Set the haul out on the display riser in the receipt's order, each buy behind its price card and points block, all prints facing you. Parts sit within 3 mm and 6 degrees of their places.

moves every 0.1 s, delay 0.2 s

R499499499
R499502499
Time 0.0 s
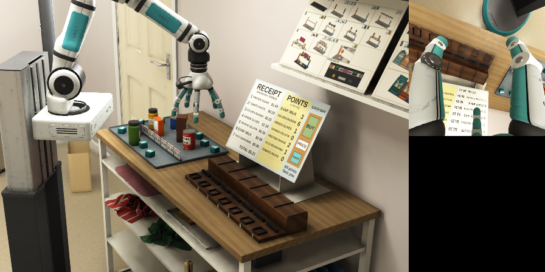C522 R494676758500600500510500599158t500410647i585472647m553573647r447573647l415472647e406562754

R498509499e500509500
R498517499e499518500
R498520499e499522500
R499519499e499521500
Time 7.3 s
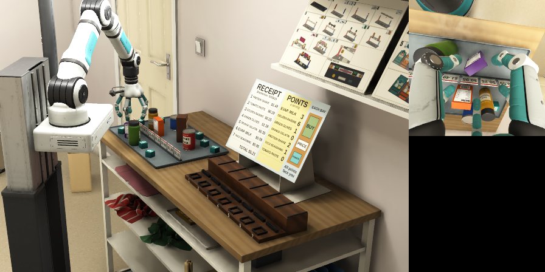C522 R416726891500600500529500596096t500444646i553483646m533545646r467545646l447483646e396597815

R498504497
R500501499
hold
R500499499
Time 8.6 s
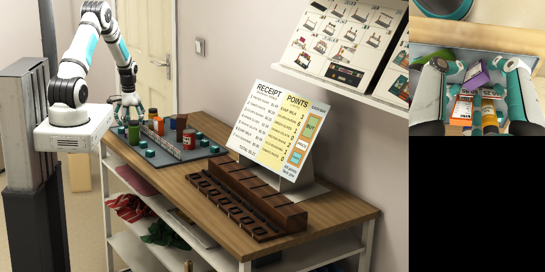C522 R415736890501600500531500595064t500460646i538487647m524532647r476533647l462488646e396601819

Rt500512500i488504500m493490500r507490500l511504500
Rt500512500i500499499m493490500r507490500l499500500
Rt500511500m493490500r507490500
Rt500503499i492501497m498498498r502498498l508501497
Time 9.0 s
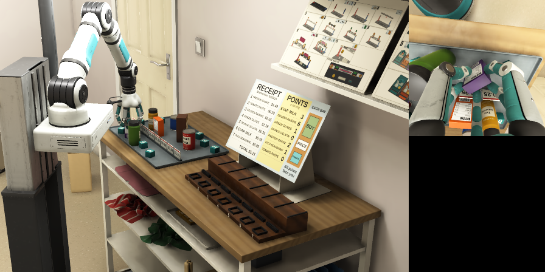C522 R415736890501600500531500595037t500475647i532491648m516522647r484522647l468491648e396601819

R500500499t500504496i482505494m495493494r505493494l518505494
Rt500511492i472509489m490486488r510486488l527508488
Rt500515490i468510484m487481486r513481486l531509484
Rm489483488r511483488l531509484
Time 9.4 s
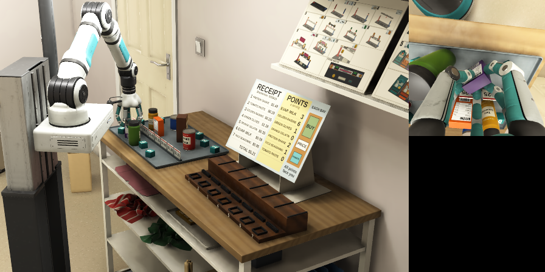C522 R415736890501600500531500595024t500480645i531491647m511516645r489517645l469491647e396601819

Ri469508484m491484489r508484489
Rm493484490
Rm493483490r507483490
Rr506483490
R499497499
R500490499i468508483m494483490l531508483
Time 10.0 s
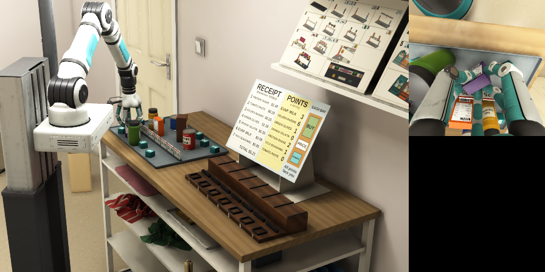C522 R415736890501600500531500595021t500481644i530491647m509516644r491516644l469491647e396601819

R500482499
R500472498500501500500
R501464498m495483490r505483491
R504457495500503500500
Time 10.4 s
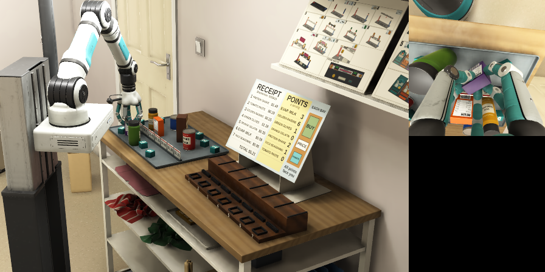C522 R415731889501600500531500595021t500481644i530491647m509515644r491515644l469491647e395597816

R507453491500507501500
R511456485500512501500m496483491r504483491l532508483
R516463479499516500500
R524471471499523500500
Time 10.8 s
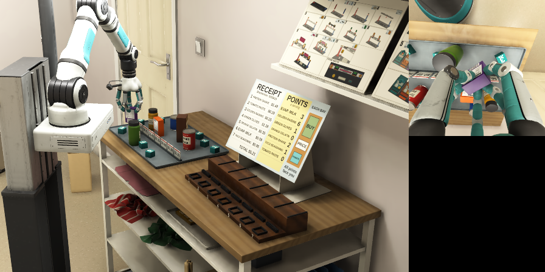C522 R417712887500600501539499592021t500481644i530491647m509515644r491515644l469491647e394588805

R531477464500530500500i467508482m497483491r503483491l532509483
R536483458500534500500
R538489455500536500500
R538494455499537500500m498483491r502483491l532509482
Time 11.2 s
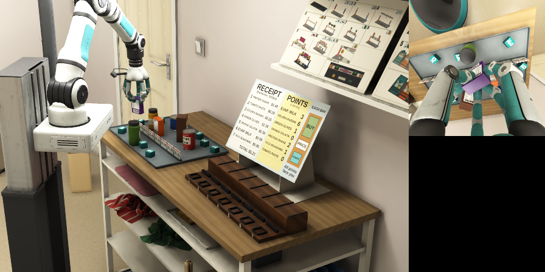C522 R429700873500600501571500570021t500481645i530491647m510515644r491515644l469491647e397580793

R538497455499537500500
R538499454499537500500
R538500454500537499500t500515491i467509481m498483492r501483492
R538502454500537499500
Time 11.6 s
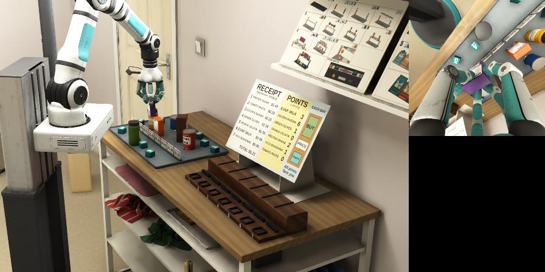C522 R446698854499600500598500521021t500481645i530491647m510515644r491515644l469491647e400577783

R538502455499537499500
R538503454499537500500
R538504454500537500500m499483492r500483492
R538505454500537499500
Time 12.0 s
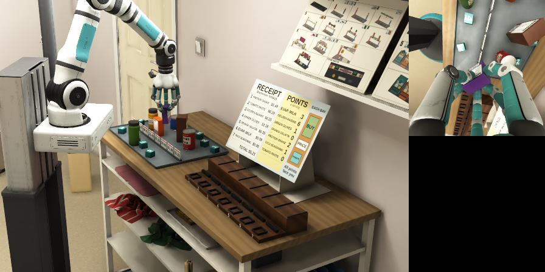C522 R464699834500600500593500464021t500481645i530491647m510515644r490515644l469491647e405576776

R538505455499537499500
R538506455499537499500m500484493r499483493l533509482
R538506455499537499500
R538506455500537500500
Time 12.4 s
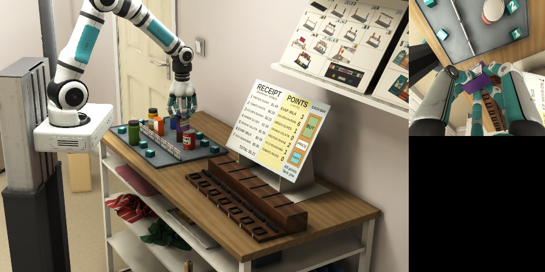C522 R481702814500600500559501419021t500481645i530491647m510515644r490515644l469491647e413578771

R538507455500537500500
R538507454499537499500
R537507454499537499500i466509480m501484493r498483493l533509481
R537507455499537499500
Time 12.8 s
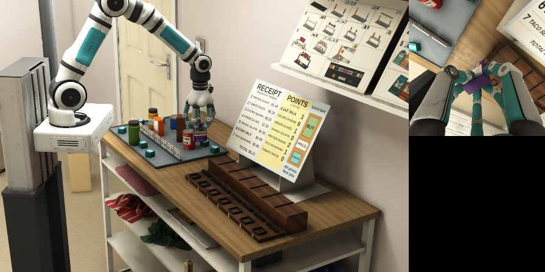C522 R499705794499600501505501400021t500481645i530491647m510515644r490515644l469491647e423582767

R537508455499537499500
R536508457500535499500
R534508460500533499500
R530507464499529499500
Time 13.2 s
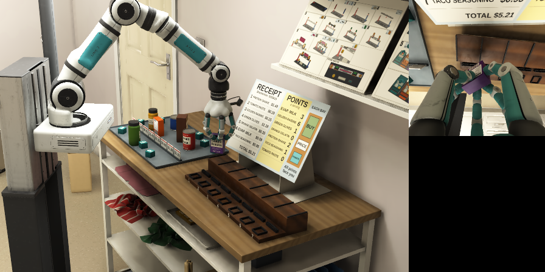C522 R516709775499600500451500413021t500481645i530491647m510515644r490515644l469491647e435589760

R525507469499525499500m502484493
R520507475500521500500
R516507479500517500500
R511508486500511499500
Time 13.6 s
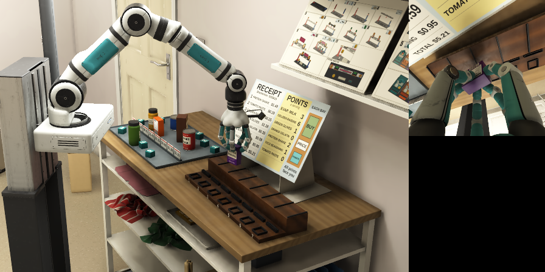C522 R529713760500600500419500442021t500481645i530491647m510515644r490515644l469491647e443597755

R505508492500506499500
R501505497
hold
hold
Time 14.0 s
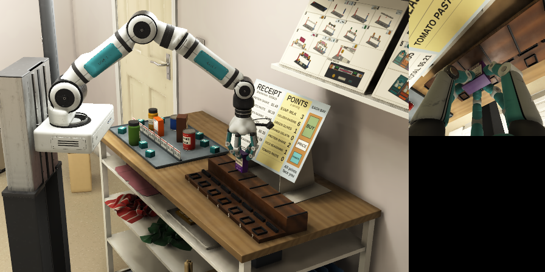C522 R533717755500600501411500455021t500481645i530491647m510515644r490515644l469491647e446600753

Ri465508479m502484494r498484493l534509480
hold
hold
hold
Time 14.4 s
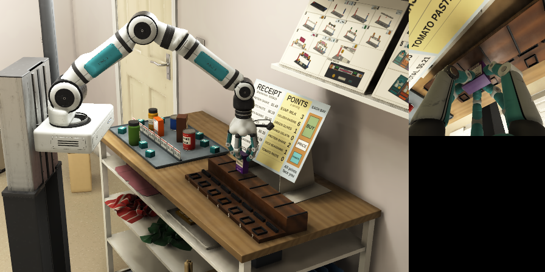C522 R533717755500600500411500454021t500481645i530491647m510515645r490515644l469491647e446600753

R498498499
hold
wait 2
R500501500499500499500
R500504501499500498500
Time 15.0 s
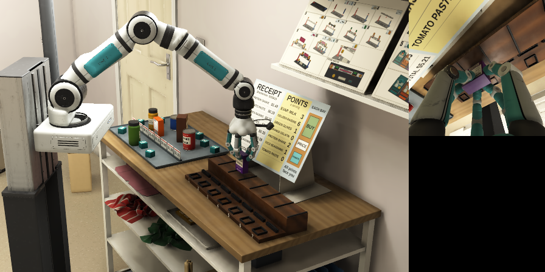C522 R533717755500600500411500454021t500481645i530491647m510515645r490515644l469491647e446600753

R499506501499500498500
R499507500
R499506499
R499504499m502485494r498485494l535508480
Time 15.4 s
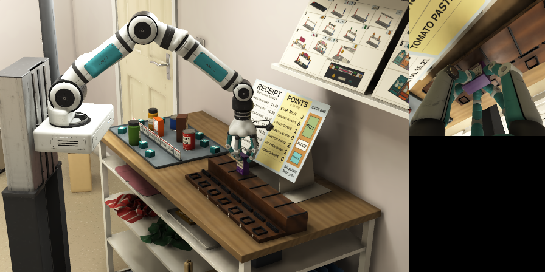C522 R533720755502600499411501454021t500481645i530491647m510515645r490515644l469491647e447601754

hold
hold
R498499499
R498498500500501500500
R498499500
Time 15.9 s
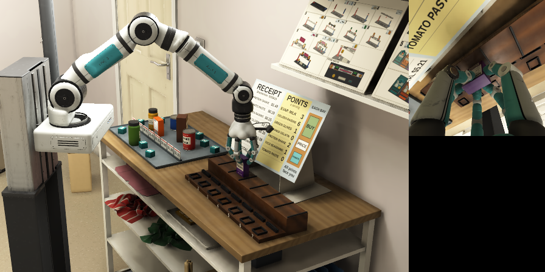C522 R533721755502600499411501454021t500481645i530491647m510515645r490515644l470491647e447601754

R498500499
R499500499
hold
hold
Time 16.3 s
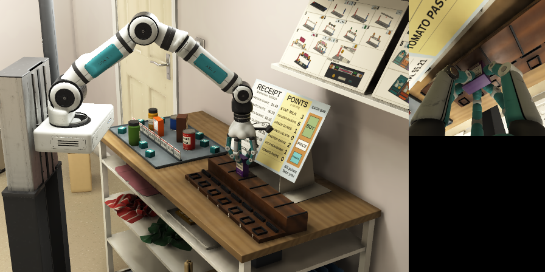C522 R533721756502600499411501455021t500481644i530491647m510515645r490515644l470491647e447601754

hold
R499501499t500508496i481505491m499493497r501493497l519504491
Rt500499500i499500500m500499500r500499500l501500500
Ri501500500m501500500r499500500l499500500
Rt500499500m501500500r499500500
R498500500m501501500r498501500
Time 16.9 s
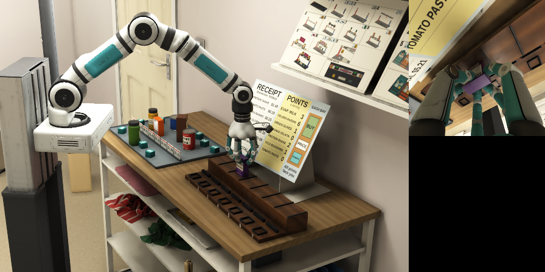C522 R533721756502600499411501455023t500479645i532490647m510516645r491516645l469491647e447601754

R498498500t500499500i500500499m501501500l500499500
R499497499t500495500i503498499m504504500r495504500l496498500
R499496499t500487500i506497499m510512500r491511501l493497499
R499489499t500485501i509496499m511513501r490513501l490496499
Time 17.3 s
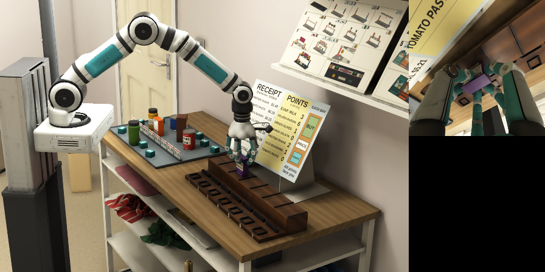C522 R533721756502600499411501455027t500477645i534490647m512518645r488518645l466490647e447601754

R498482500t500485501i510496499m510513501r490513501l490496499
R496477504500497500500t500489501i508497500m507510501r492510501l492497500
R493477510500493500500l496498500
R489480519500488500500i501500500l499500500
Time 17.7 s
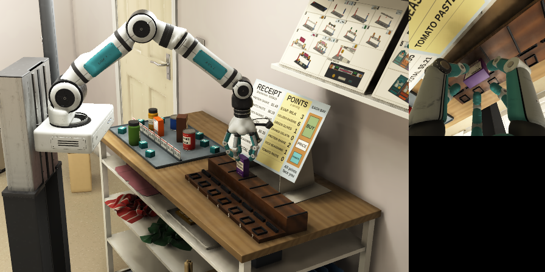C522 R533714757502600499412501453063t500460646i544486646m523532646r477531646l456486646e444598754

R484484529500483500500t500498500i499500500m501502500r498502500l501500500
R479489539500477501500t500499500i498501500l502501500
R475493546500473501500i497501500l503501500
R473496551500470501500
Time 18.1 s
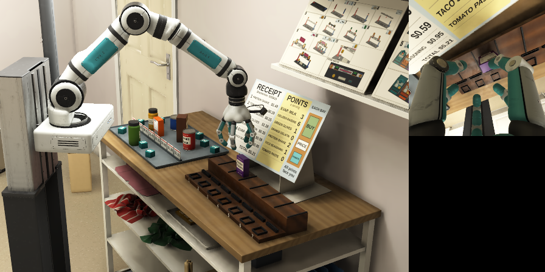C522 R526707769502600499426501432071t500456646i544486646m525535646r474535646l455486646e438592759

R472498554500468501500
R471500555500467501500
R471501555500468501500
R471501555500468501500
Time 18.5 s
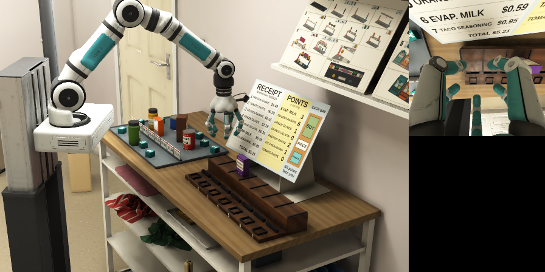C522 R514707793502600499467499406072t500456646i542486646m525536646r474535646l458486646e431588769

R470503554501467501500
R471504554501467501500
R472504555501468501500
R472505555501468501500
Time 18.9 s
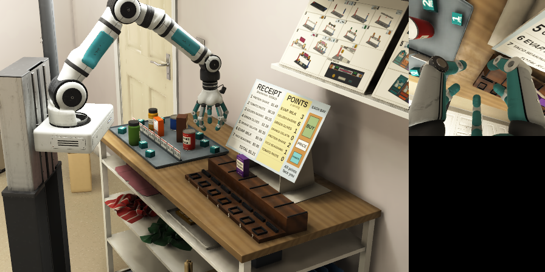C522 R501708818501600499516499401072t500456646i542486646m525536646r474535646l458486646e427587778

R472507553501469500500
R473508548501471500500
R476510543500474501500
R481511536501479501500
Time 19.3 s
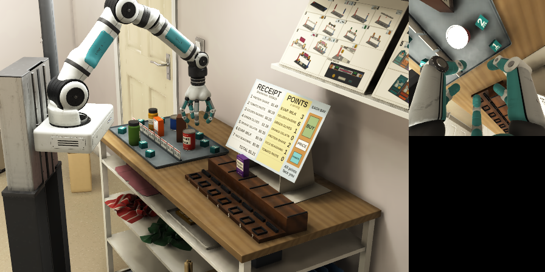C522 R489712841501600499560499420072t500456646i542486646m525536646r474535646l458486646e424590789

R484515529501483500500
R489517519501488500500
R493519511501493500500
R496517505
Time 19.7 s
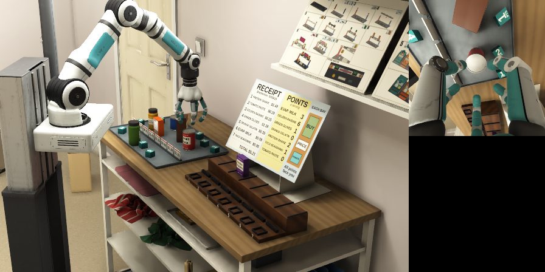C522 R483719855500600499579500439072t500456646i542486646m525536646r474535646l458486646e424595797

R498513501
R499507499500500500500
hold
hold
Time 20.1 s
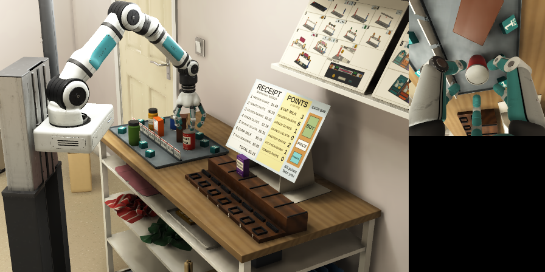C522 R482725856500600500581500441072t500456646i542486646m525536646r474535646l458486646e425598799

hold
R499503499t500503500i497501500m499497500r502498500l503501500
R499508499t500505500i496501500m498496500r503497500l504501500
R499512499l504501500
R499513500t500504500i496501500m497497500r502497500l504501500
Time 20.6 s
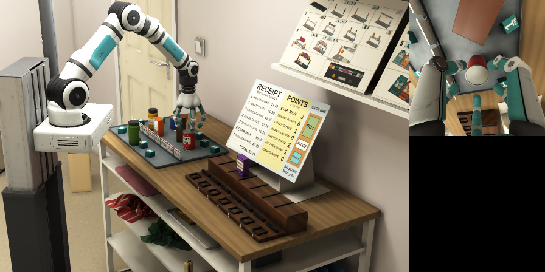C522 R482726856500600500581500441069t500457646i541487646m525535646r475535646l459487646e426599800

R499510499t500504500i496501500m497497500r502497500l504501500
R499507499t500504500i496501500m497497500r502497500l504501500
R499503499t500504500i496501500m498497500r502497500l504502500
Rt500504500i496501500m498496500r502497500l504502500
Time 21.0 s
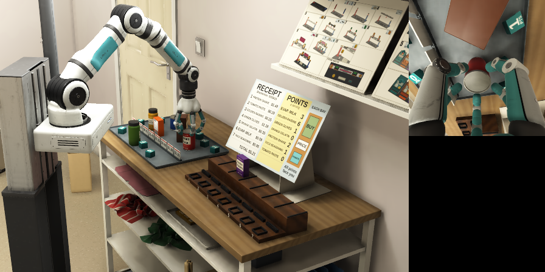C522 R482732856500600500581500441059t500463646i536488646m522531646r477531646l464488646e428602802

R499499499t500504500i496501500m498496500r502497500l504502500
Rt500504500i496501500m498497500r502497500l504501500
Rt500499500i496502500m500501500r502497500l504501500
Rt500499500i501500500r501499500l500499500
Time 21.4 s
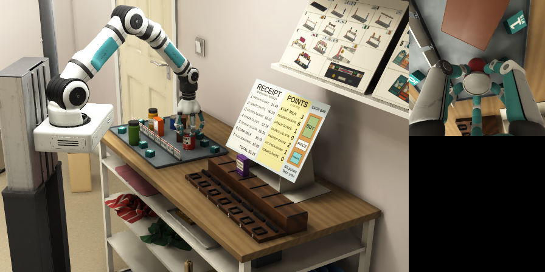C522 R482732856500600500581500441051t500467647i532489646m520528647r480528646l468490647e428602802

Rt500508497i491503496m494491496r505492496l510503496
Rt500516494i481506491m487482491r512484492l519506491
Rt500521491i473509487m483476487r516478487l527509486
R499497499m484478487
R500491496i475508488l525508487
R503484491501501500500
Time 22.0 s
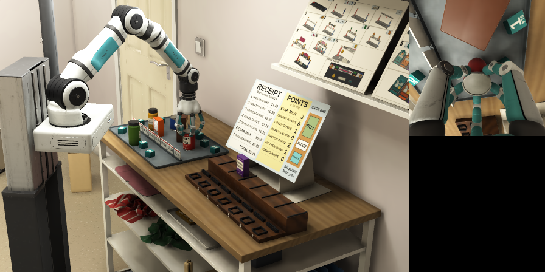C522 R482733856500600500581500441047t500469646i530490646m519526646r481526646l470490646e428602802

R508479482501502500500
R512478472500503500500
R518477463500504500500
R522478455500506500500
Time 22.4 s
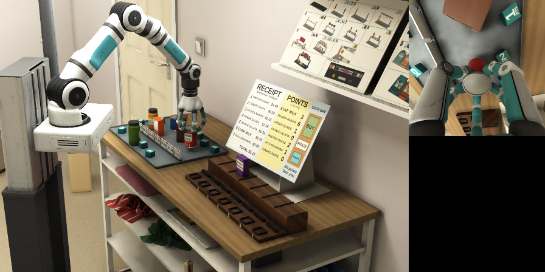C522 R486725849500600501579500439047t500469646i530490646m519526646r481526646l470490646e427597796

R525480448499507500500
R526482445499507500500
R527484444500507500500
R527486443500507500500
